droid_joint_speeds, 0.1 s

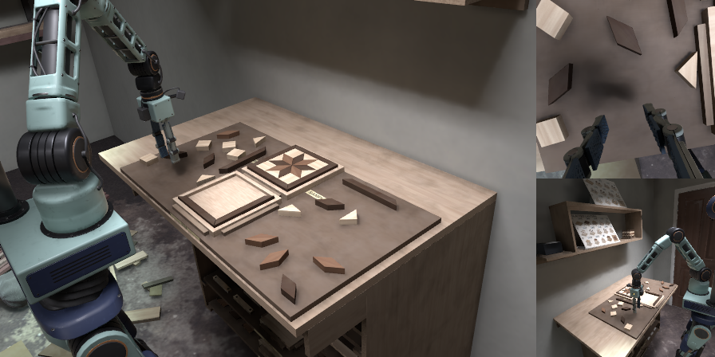R joints -50 33 -9 108 4 39 34, 390 311 91, 4 -2 -100, 7 -100 2, 55. Torso joints 439. Base. Camera -132 -950 736, 49 71 -50, 78 -61 -10

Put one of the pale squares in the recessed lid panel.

[-0.31, 0.45, 0.07, -0.78, 0.00, 0.38, 0.37, 0.60, -0.002, 0.000, 0.000, 0.00]
